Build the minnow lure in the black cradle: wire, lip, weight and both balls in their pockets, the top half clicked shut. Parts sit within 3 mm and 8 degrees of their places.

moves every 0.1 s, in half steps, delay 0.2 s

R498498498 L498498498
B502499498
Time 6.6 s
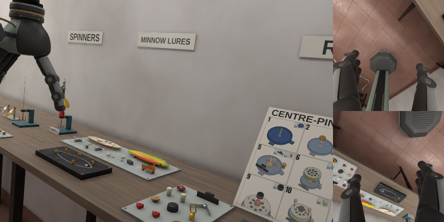C507 R432521388500600499400500501126t500425645i523574647m500574647r477574647e459418327 L334517438500600501600500499126t500576645i523426647m500426647r477426647e275423398

B507495493
B515489486
B522483479
B529478473
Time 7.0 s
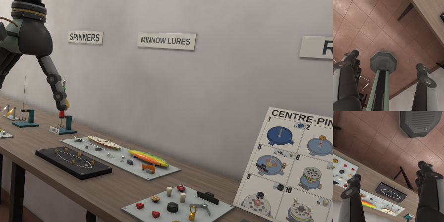C507 R434520388500600499400500503126t500425645i523574647m500574647r477574647e460418327 L337517440501600501600499497126t500576645i523426647m500426647r477426647e277423399

B535473466
B540469461
B544466457
B547464454
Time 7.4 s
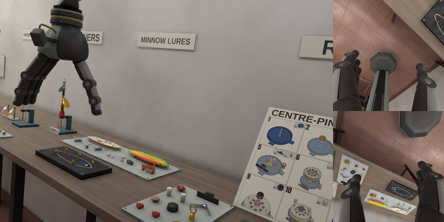C507 R453521391500600499401500512126t500425645i523574647m500574647r477574647e471418328 L361517451500600500599500488126t500576645i523426647m500426647r477426647e295423414

B551461450
L496498498 B553458448
B554457447
B553458448
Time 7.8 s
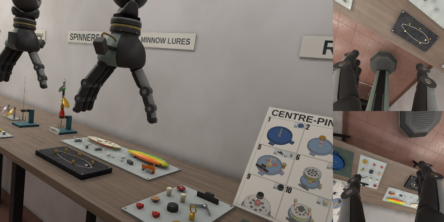C507 R482521391500600499403500526126t500425645i523574647m500574647r477574647e491419326 L400517463500600501597500474126t500576645i523426647m500426647r477426647e328423436

R497496494 B552459448
B550460450
B547463454
B543466458
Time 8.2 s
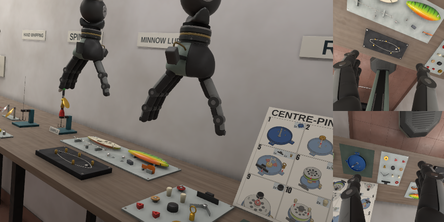C507 R515521386499600499409500541126t500425645i523574647m500574647r477574647e513419320 L446517471500600500591500459126t500576645i523426647m500426647r477426647e369423455

B538471462
B534474466
B528479473
B521484480
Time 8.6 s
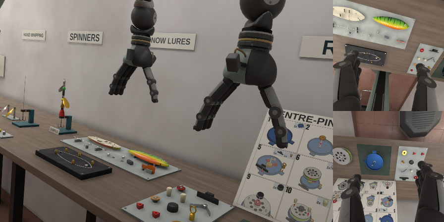C507 R540521378499600499415500552126t500425645i523574647m500574647r477574647e530419312 L482517471500600500585500448126t500576645i523426647m500426647r477426647e405423466

B515489486
B508495493
hold
hold
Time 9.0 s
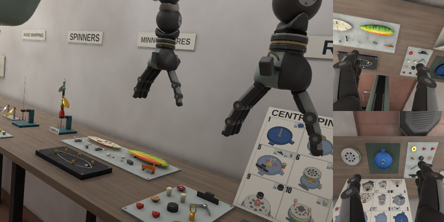C507 R551521374499600499418500557126t500425645i523574647m500574647r477574647e538419308 L498517470500600500582500443126t500576645i523426647m500426647r477426647e424423469

hold
hold
hold
L500500500
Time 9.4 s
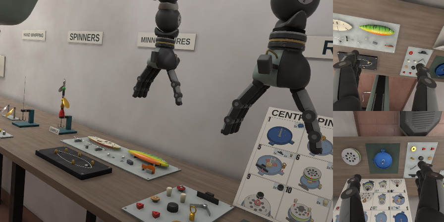C507 R549521374500600499418500557126t500425645i523574647m500574647r477574647e539419308 L497517470501600500582500443126t500576645i523426647m500426647r477426647e425423470

Li500495498r500495498
Li500485492r500485492
L494496499i500481490r500481490
Li500478486r500478486
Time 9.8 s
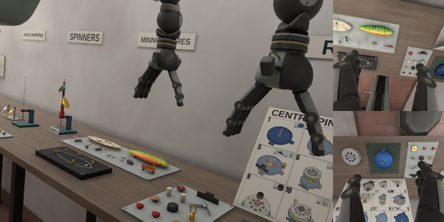C507 R550521374499600499418500557126t500425645i523574647m500574647r477574647e539419308 L498517470500600500582500443126t500576645i523423646m500426647r477423646e425423469

Li500485489r500485489
Li500491493r500491493
hold
hold
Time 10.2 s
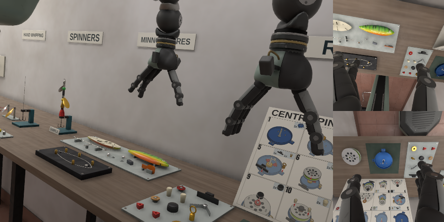C507 R550521374499600499418500557126t500425645i523574647m500574647r477574647e539419308 L497517470500600500582500443126t500576645i523400632m500426647r477400632e425423469

L496488500t500498500m500502500
L494480501500498500500t500494500m500506500
L487484509500492500500t500491500m500509500
L477494522500482500500t500490500m500510500e487494511
L463514542500468500500t500490500m500510500e475498521
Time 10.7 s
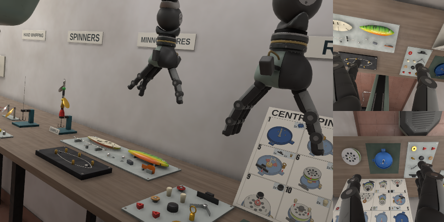C507 R550521374499600499418500557126t500425645i523574647m500574647r477574647e539419308 L497515470500600500583500444126t500573645i523397629m500429647r477397629e425422469

L449532559500456500500t500492500m500510500
L436550569500446500500t500493500m500510500
L433560575500442500500t500494500m500511500
L431566577500440500500t500494499m500511500
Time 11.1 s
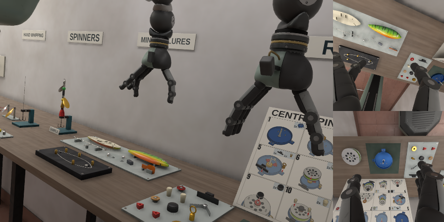C507 R550521374499600499418500557126t500425645i523574647m500574647r477574647e539419308 L490518479500600500593500464102t500561646i523397629m500442647r477397629e419422475

L431568577500440500500t500493499m500511500
L431566577500440500500t500492499m500511500
L431566577502440500500t500492500m500505500
L433566577502440500500t500491500m500505500
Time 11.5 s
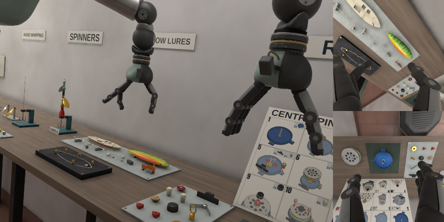C507 R550521374499600499418500557126t500425645i523574647m500574647r477574647e539419308 L476532496500600500600500508082t500554645i523397629m500455647r477397629e407433485

L433566577500440498500t500491500
L435566573500442498500t500491500
L436566571502444500500t500501500m500505499
L447558558502454500500t500500499m500501500
